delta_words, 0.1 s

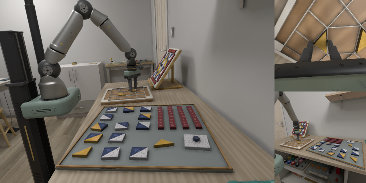R -47 297 1151, 0 100 0, -66 0 -75, 37. Base. Camera 337, -2 27 96, 100 7 0

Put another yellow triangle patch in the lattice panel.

R left 3 up 23 near 15 ccw 3 open 7
